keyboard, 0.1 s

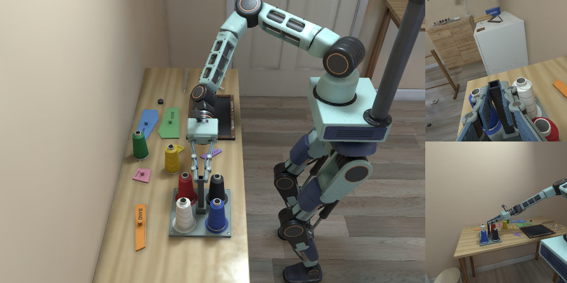R -27 896 831, -2 34 -94, -100 0 2, 17. Base. Camera 1057, 1 67 74, 100 -1 0

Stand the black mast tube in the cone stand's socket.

> f5 x17
